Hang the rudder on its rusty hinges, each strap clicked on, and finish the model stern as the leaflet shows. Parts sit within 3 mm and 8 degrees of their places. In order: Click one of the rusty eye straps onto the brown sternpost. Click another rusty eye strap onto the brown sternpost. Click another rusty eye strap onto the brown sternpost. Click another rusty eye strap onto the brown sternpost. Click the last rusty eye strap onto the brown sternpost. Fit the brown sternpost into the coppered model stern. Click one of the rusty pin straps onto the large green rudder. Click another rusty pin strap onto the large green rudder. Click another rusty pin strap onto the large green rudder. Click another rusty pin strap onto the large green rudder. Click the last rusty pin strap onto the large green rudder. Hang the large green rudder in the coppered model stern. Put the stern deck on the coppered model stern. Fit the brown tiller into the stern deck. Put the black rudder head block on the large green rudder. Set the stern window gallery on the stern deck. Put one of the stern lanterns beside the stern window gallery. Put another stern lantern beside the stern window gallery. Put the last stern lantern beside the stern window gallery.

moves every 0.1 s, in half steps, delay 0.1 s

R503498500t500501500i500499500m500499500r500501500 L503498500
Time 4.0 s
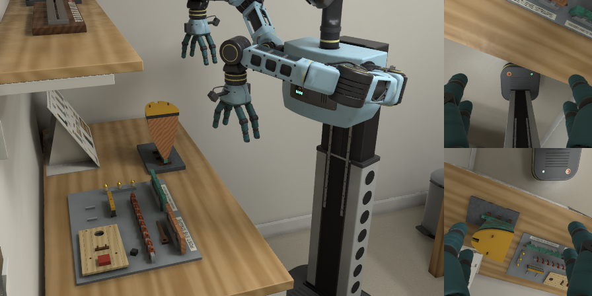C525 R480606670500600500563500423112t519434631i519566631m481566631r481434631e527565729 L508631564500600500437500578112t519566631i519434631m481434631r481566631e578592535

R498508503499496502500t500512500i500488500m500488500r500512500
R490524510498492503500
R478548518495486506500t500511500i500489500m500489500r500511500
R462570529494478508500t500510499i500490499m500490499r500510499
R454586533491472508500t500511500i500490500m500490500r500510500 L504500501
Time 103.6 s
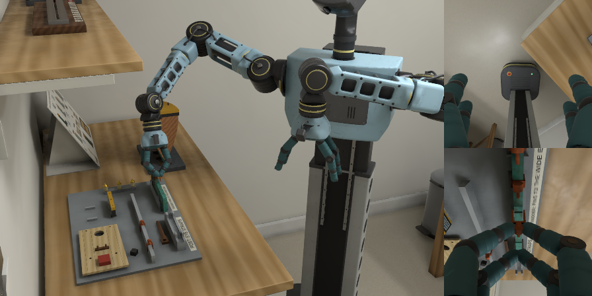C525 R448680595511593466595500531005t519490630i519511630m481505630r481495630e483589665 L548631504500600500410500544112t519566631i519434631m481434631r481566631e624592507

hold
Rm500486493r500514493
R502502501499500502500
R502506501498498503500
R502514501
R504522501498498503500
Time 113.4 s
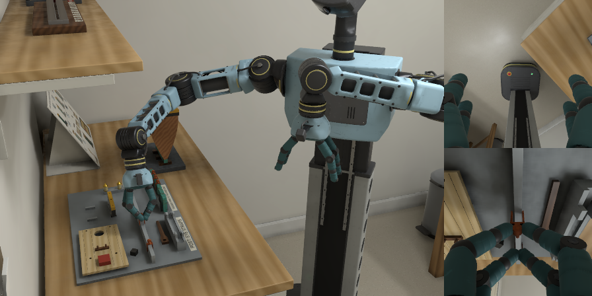C525 R441687547511593466595500532007t518488630i519511630m481506631r481495631e467623634 L548631504500600500410500544112t519566631i519434631m481434631r481566631e624592507

R520436579t500507498i500489496m500485493r500515493
R526460606t500508497i500488495m500483492r500517492
R531480623t500509497i500487495m500482491r500518491
R534492633t500509496i500486494m500481490r500519490
R533496630t500510496i500484493m500480489r500520489e550406579
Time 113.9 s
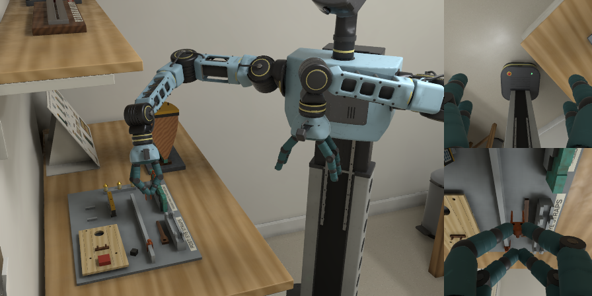C525 R445677565511593466595501532006t518489630i519511630m481506631r481495632e470608649 L549631504500600500410500544112t519566631i519434631m481434631r481566631e624592507

R531498620t500511495i500483492m500479488r500521488
R523504597i500481491m500477487r500522487
R515516565t500512494i500480490m500476486r500523486
R510520536t500513494i500479489m500475485r500525485
R506516515
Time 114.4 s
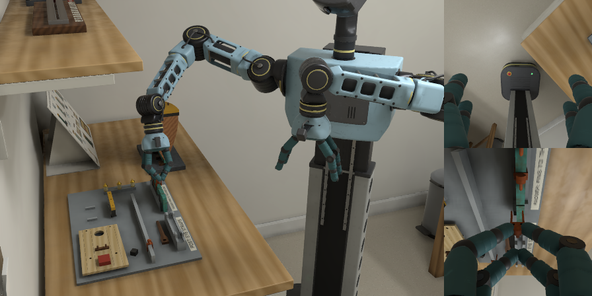C525 R450678584511593465595501532005t518489630i519511630m481505631r481495632e479592662 L549631504500600500410500544112t519566631i519434631m481434631r481566631e624592507

Rt500507497i500487494m500483491r500517491
R503502502503500500500
R503498502
hold
hold
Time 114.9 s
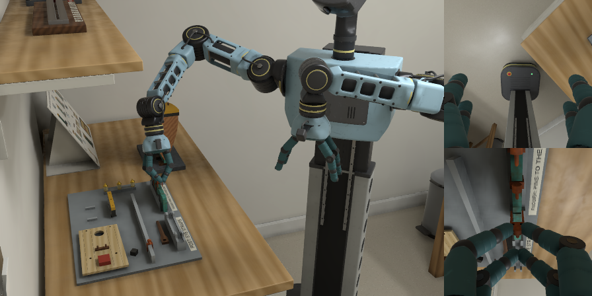C525 R451680586512594467595500532006t518488630i519511630m481506631r481495632e480592662 L549631504500600500410500544112t519566631i519434631m481434631r481566631e624592507

hold
hold
R503500500
hold
hold
R503498500
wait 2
R502504501498502499500
R502510501497502498500
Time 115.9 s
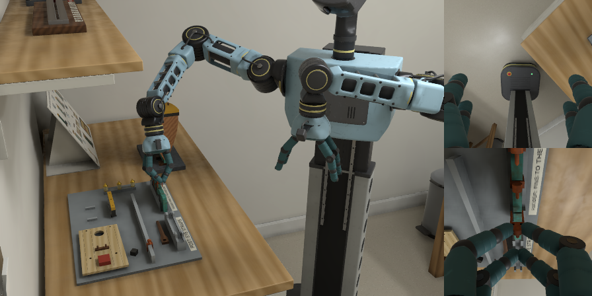C525 R451680586512594467595499532006t518488630i519511630m481506631r481495632e479592662 L549631504500600500410500544112t519566631i519434631m481434631r481566631e624592507

R503520502
R503526502
R503528502
R502528501
R503526502
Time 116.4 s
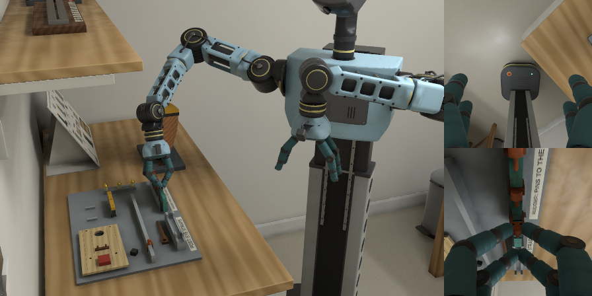C525 R451685586513593465595499531006t518488630i519511630m481506631r481495632e478593661 L549631504500600500410500544112t519566631i519434631m481434631r481566631e624592507

R503524500
R503520500
R504520501t501509497i500486494m500481490r500519490
R502520501501500498500t501511496i500483492m500478488r500522488
Rt501513494i500480490m500475485r500525485
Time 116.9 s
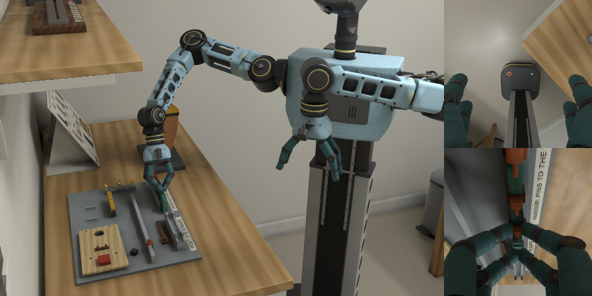C525 R451688586512593466595499531005t518488629i519510629m481505631r481495632e477595660 L549631504500600500410500544112t519566631i519434631m481434631r481566631e624592507

R502510501t500515493i500477488m500473483r500527482
R502502501t500517492i500475486m500470480r500530480
R502492501t500519491i500472483m500468477r500532477
R502484501
hold
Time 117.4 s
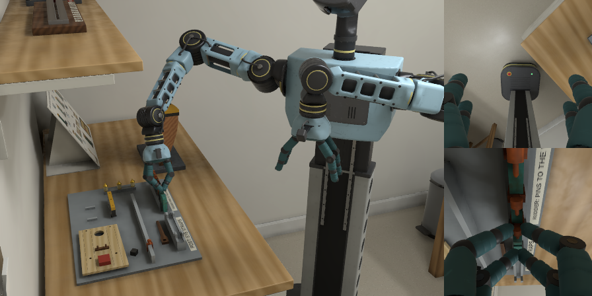C525 R451688586513593467595498531005t518489629i519510629m481505631r481495631e477595660 L548631504500600500410500544112t519566631i519434631m481434631r481566631e623592507

R504486501t501516492i500475485m500471480r500529480
Rt501517492i500473484m500469479r500531479
Rt500512495i500480490m500476486r500524485
Rt500507498i500488495m500484492r500517491
hold
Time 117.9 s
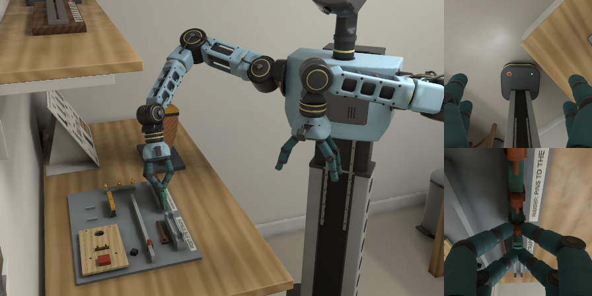C525 R451686586513593466595498531005t518489630i519510630m481505631r481495631e478594661 L549631504500600500410500544112t519566631i519434631m481434631r481566631e624592507

R502500501m500483491
R503506502t500508497
R503508502
hold
hold
